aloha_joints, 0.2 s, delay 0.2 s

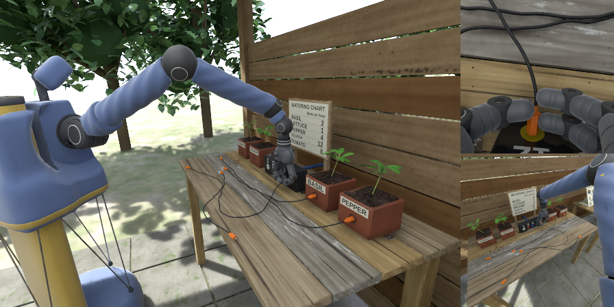R joints -5 119 -39 79 -51 36 33, 424 -1023 43, 1 0 -100, 64 77 1, 2, tips 0 -15 158, 15 8 159, -15 12 161. Torso joints 546. Base. Camera -626 -1305 524, 85 44 -29, 44 -89 -7
[-0.079, 2.080, -0.674, 1.386, -0.882, 0.624, 0.579, 0.02, 0.000, -0.015, 0.158, 0.015, 0.008, 0.159, -0.015, 0.012, 0.161, 0.546, 0.000, 0.000, 0.000]

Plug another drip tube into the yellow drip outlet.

[-0.110, 2.073, -0.648, 1.360, -0.884, 0.634, 0.572, 0.00, 0.000, -0.013, 0.157, 0.015, 0.008, 0.159, -0.015, 0.008, 0.159, 0.546, 0.000, 0.000, 0.000]
